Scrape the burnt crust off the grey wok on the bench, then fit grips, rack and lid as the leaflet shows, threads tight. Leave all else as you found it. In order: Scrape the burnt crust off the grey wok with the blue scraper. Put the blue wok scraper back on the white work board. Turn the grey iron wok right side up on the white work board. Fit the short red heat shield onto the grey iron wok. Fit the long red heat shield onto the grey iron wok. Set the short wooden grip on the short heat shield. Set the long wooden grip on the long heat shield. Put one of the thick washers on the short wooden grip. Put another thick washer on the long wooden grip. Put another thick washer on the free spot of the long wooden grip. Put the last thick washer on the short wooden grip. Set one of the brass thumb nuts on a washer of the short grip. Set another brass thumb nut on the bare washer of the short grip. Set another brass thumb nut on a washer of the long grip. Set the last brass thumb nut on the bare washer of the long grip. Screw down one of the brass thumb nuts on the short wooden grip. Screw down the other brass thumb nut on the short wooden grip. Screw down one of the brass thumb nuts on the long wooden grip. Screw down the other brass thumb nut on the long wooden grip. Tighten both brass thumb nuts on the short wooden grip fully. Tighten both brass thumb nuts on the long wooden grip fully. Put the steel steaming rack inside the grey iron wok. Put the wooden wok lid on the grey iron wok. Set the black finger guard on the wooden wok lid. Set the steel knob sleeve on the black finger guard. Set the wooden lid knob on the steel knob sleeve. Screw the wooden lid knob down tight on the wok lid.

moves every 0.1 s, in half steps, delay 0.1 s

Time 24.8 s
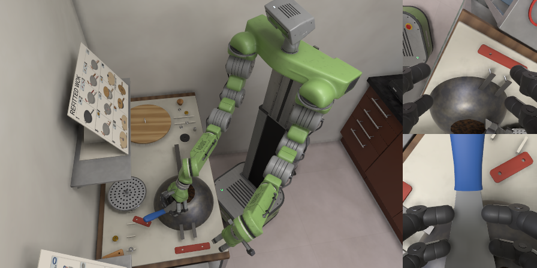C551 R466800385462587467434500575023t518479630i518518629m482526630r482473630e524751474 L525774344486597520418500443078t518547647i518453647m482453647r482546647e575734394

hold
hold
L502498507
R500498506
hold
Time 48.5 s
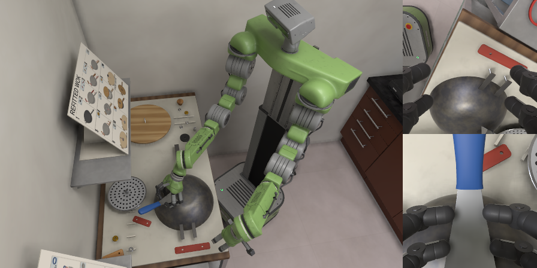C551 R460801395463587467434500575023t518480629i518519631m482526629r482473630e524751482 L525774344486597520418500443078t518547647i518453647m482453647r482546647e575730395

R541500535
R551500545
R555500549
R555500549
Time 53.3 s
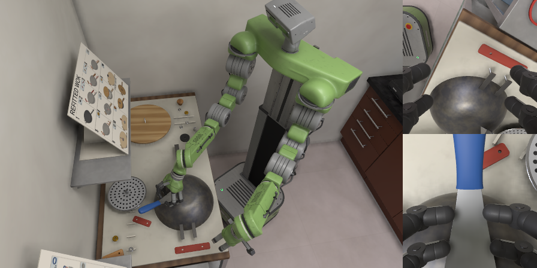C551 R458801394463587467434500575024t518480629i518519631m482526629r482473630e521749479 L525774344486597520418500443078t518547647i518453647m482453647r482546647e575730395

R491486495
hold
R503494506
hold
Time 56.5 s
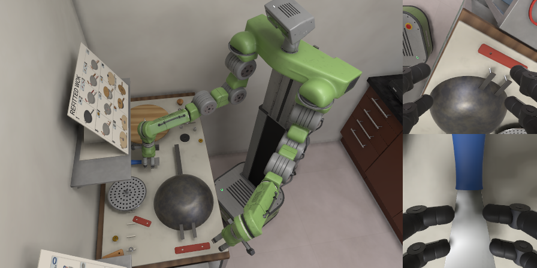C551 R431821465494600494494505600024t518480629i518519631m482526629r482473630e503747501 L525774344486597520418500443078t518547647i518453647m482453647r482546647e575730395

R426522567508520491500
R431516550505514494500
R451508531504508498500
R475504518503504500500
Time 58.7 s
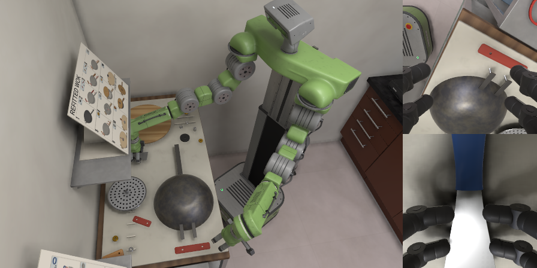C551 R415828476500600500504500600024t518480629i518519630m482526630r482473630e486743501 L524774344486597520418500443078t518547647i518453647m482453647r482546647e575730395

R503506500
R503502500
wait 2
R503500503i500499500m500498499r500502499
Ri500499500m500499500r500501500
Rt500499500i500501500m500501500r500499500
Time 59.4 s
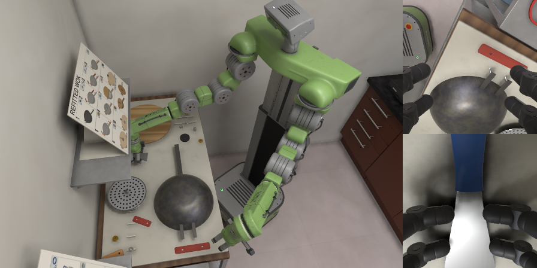C551 R415829476500600499504501600024t518479629i518519629m482526630r482473630e486744501 L525774344486597520418500443078t518547647i518453647m482453647r482546647e575730395

Rt500498500i500502500m500502500r500498500
Rt500497500i500503500m500503500r500497500
Rt500497500i500503500m500504500r500497500
Rt500492501i500510501m500506503r500494504
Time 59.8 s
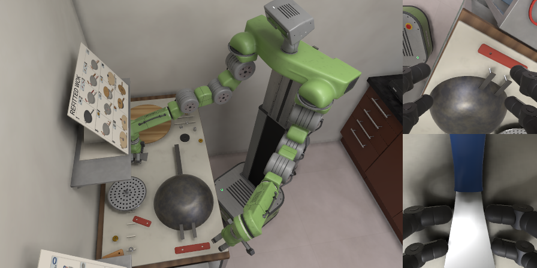C551 R415829476500600499503501600029t518477629i518522629m482529630r482470630e486744501 L524774344486597520418500443078t518547647i518453647m482453647r482546647e575730395

R503498500m500504501r500497502
Rt500495501m500502500
Rt500498500m500501499
Rr500498500
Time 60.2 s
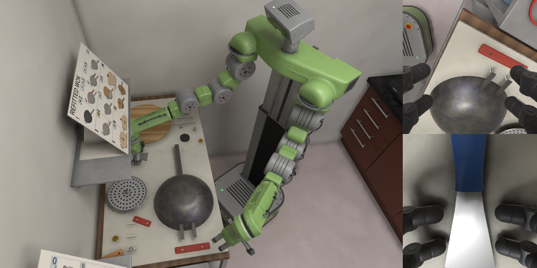C551 R415829475500600499503501600045t518469630i518531630m482532631r482468631e485744501 L524774344486597520418500443078t518547647i518453647m482453647r482546647e575730395

Rm500499500
R503498503
R503496503r500497501
R503490503e501506499
R503480500r500498501e504508498
R503478500r500501499e504506498
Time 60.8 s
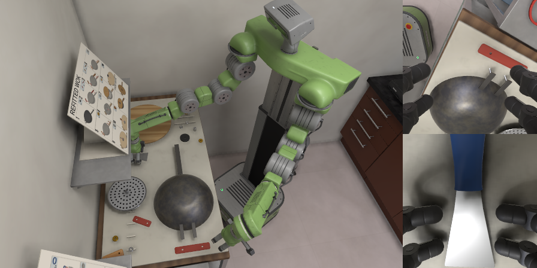C551 R416828476500600499504501600045t518469630i518531630m482531631r482466632e486744501 L524774344486597520418500443078t518547647i518453647m482453647r482546647e575730395

R501478501r500503499e501504499
R503486503
hold
hold
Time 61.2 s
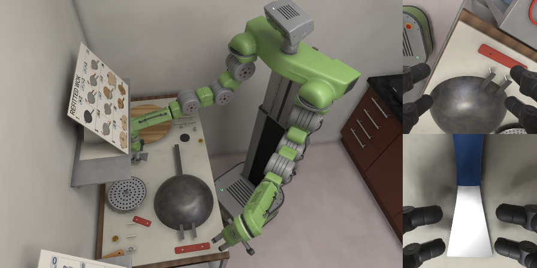C551 R415825476500600499503501600045t518469630i518531630m482531631r482468631e487746501 L525774344486597520418500443078t518547647i518453647m482453647r482546647e575730395

hold
hold
R507498504500494500500t500496504i500505506m500505505r500496505 Lt500494500i500505500m500505500r500495500
R516496507500486500500t500493510i500508511m500508511r500491511 Lt500489500i500511500m500511500r500490500
R524492512499472501500t500491512i500509511m500509511 Lt500489500i500512500m500512500r500489500
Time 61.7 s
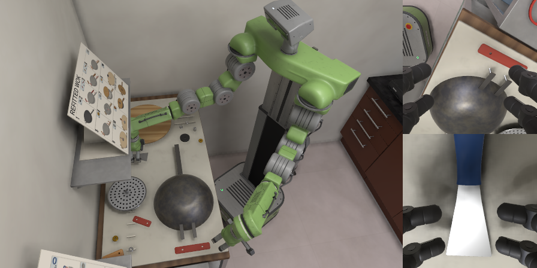C551 R416825476500600499501501600051t518467633i518534634m482534634r482466634e487746501 L524774344486597520418500443073t518544647i518455647m482455647r482544647e575730395

R534490516496458502500m500505506 Lt500489500i500512500m500512500r500488500
R545488523496444502500t500497503r500499502 Lt500488500i500512500m500512500r500488500
R550488525496436502500t500497501 Lt500487500i500512500m500512500r500487500
R550488525494434503500t500500499 Lt500488500i500513500m500513500r500487500
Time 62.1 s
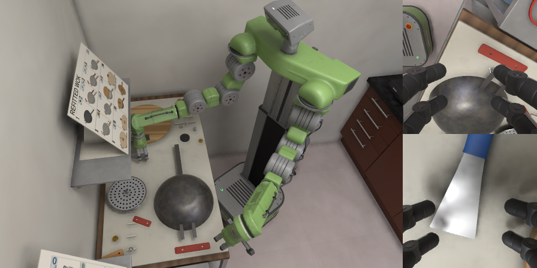C551 R424822480499600497463503593067t518459643i518541643m482541642r482459642e498751506 L525774344486597520418500443038t518526647i518472647m482472647r482527647e575730395

R545488525494434503500t500502499 Lt500495498i500507498m500507498r500493498
R535486524494432503500t500501499 Lt500485494i500521492m500521492r500478492
R526486522494432503500 Lt500498500i500503500m500503500r500497500
R519488521496432504500t500499500 Lt500494499i500509498m500509498r500491498
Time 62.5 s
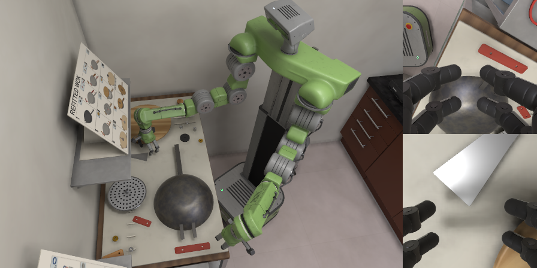C551 R431820484499600493429504570066t518460642i518541643m482541642r482459643e506755510 L525774344486597520418500443010t518514644i518488643m482488643r482511643e575730395

R515488522496434504500 Lt500505503i500493504m500493504r500507504
R512486522496434504500 Li500495502m500495502r500506502
R512486522495434506500
R513486521495434509500
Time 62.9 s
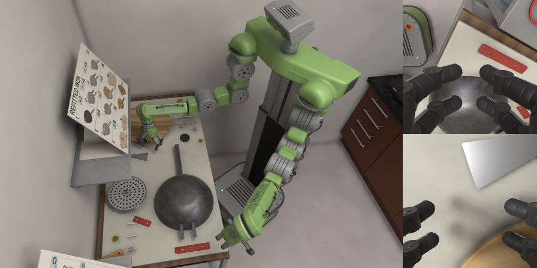C551 R434817489500599488403502524066t518459642i518541643m482541642r482459643e510757514 L524774344486597520418500443019t518518647i518483646m482483646r482517647e575730395

R513486521495432509500
R513486521495432509500
R512486522496434510500
R511486521496434510500
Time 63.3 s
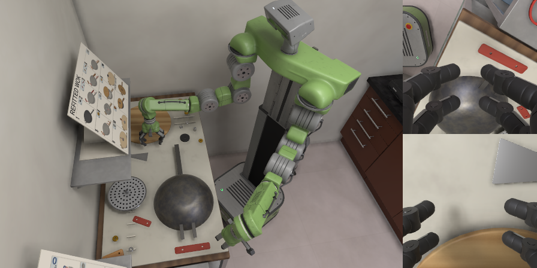C551 R436815492500599484402497482066t518459642i518541643m482541642r482459643e512758516 L525774344486597520418500443020t518518647i518482646m482482646r482518647e575730395

R511486521495434511500
R511486521495434511500
R511486521495434511500
R509486520496434513500
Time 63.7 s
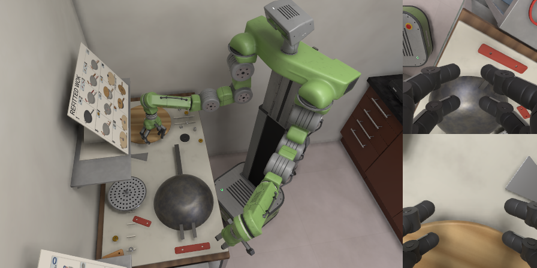C551 R438812496499598481421488440066t518459642i518541643m482541642r482459643e514760518 L524774344486597520418500443020t518518647i518482646m482482646r482518647e575730394

R503484520495434514500
R502484521495434514500
R501484520495434517500
R501484520495436517500
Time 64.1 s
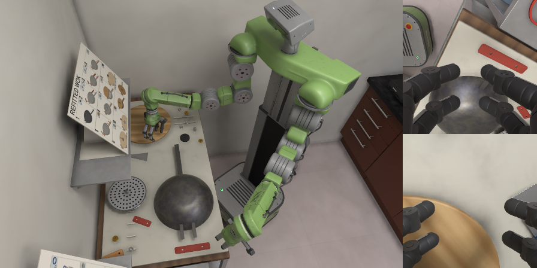C551 R438809501499597476464478410066t518459642i518541643m482541642r482459643e515761520 L524774344486597520418500443020t518518647i518482646m482482646r482518647e575730394

R502484518495436517500
R501484520495436517500
R501486520495434517500
R499484521495434517500
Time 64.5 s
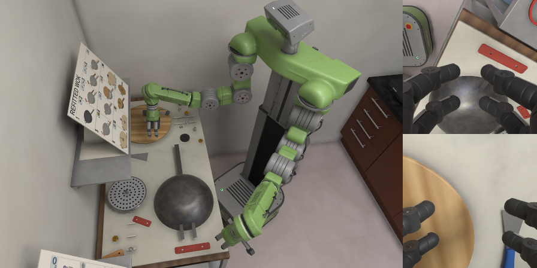C551 R438806504499596472510472404066t518459642i518541643m482541642r482459643e514762522 L525774344486597520418500443020t518518647i518482646m482482646r482518647e575730394

R501486520496436519500
R501484520496436519500
R501484517496436521500
R501484520495436523500
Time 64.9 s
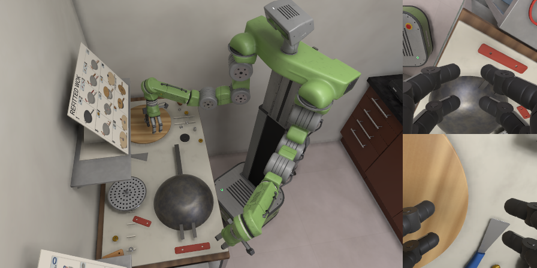C551 R438803508500595469555474421066t518459642i518541643m482541642r482459643e513762524 L524774344486597520418500443020t518518647i518482646m482482646r482518647e575730394

R501486520495438523500
R501484520495438523500
R501484520495438523500
R501484520495436523500
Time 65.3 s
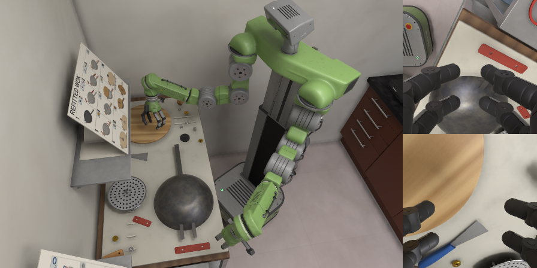C551 R438800511499594465584482449066t518459642i518541643m482541642r482459643e512763526 L524774344486597520418500443020t518518647i518482646m482482646r482518647e575730394

R499484518495438523500e492488512
R501486517495444520500
R502488516496452519500
R503492511498466514500
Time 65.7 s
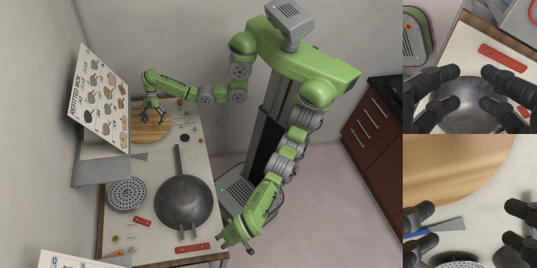C551 R437797515501592462599495489066t518459642i518541643m482541642r482459643e510761528 L524774345486597520418500443020t518518647i518482646m482482646r482518647e575730395

R500494506497478509500
R501496501
hold
hold
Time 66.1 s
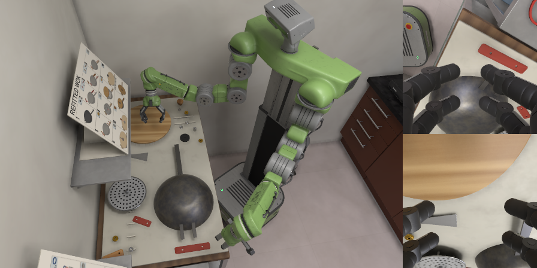C551 R437797516501592461600500503066t518459642i518541643m482541642r482459643e510761529 L524774345486597520418500443020t518518647i518482646m482482646r482518647e575730395

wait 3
R501498501 L503498500
Re507478498
Re507480498
L503500500
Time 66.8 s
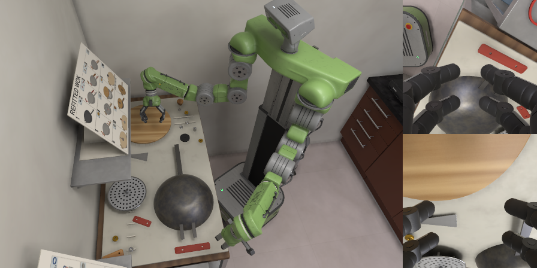C551 R437797516501592461600500502066t518459642i518541643m482541642r482459643e510759529 L524774344486597520418500443020t518518647i518482646m482482646r482518647e575730394

hold
B500501499
B497505492
B492514479
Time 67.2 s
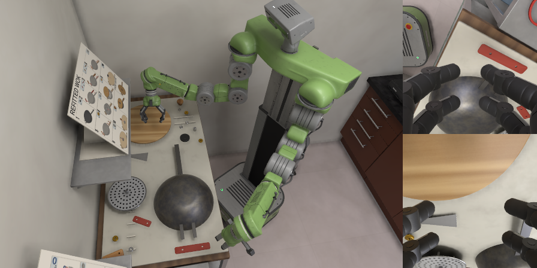C551 R437797516501592461600500502066t518459642i518541643m482541642r482459643e510759529 L524774344486597520418500443020t518518647i518482646m482482646r482518647e575730394

B486525463
B481535449
B477544438
B475550430
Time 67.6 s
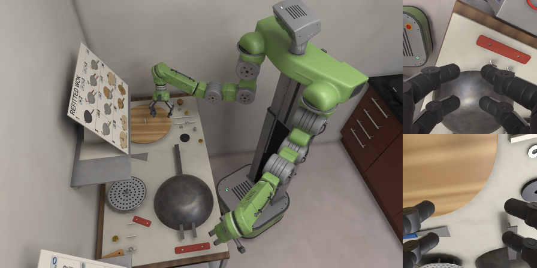C551 R455797531496592461599499488066t518459642i518541643m482541642r482459643e530759533 L518774349489597522411500455020t518518647i518482646m482482646r482518647e575730391

B474553425
B474553423
B475551426
B477547432
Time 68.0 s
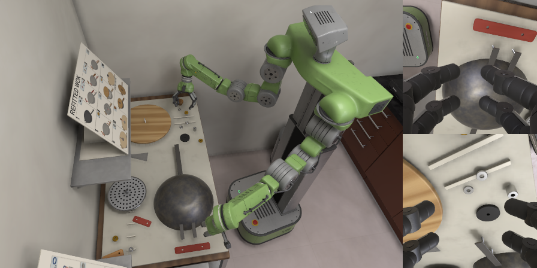C551 R483796545488592462595500470066t518459642i518541643m482541642r482459643e552759535 L511774355493597524404500472020t518518647i518482646m482482646r482518647e575730387

B480540442
R501500501 B484532453
B488522467
B494511483
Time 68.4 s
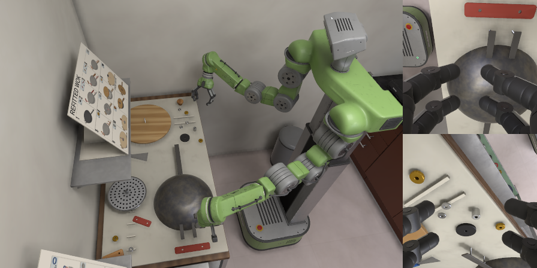C551 R508796553482592465589500455066t518459642i518541643m482541642r482459643e577759532 L505774361497597524401500488020t518518647i518482646m482482646r482518647e573730382

hold
hold
hold
hold
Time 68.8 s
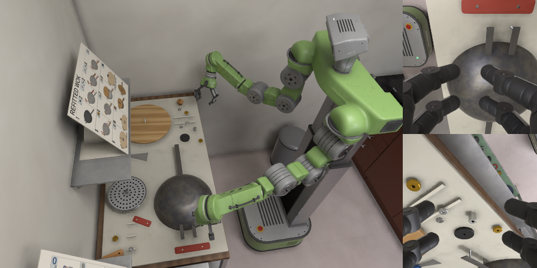C551 R510797555482592465589499454066t518459642i518541643m482541642r482459643e581759531 L504774363498597524401500489020t518518647i518482646m482482646r482518647e572730382

hold
hold
hold
hold
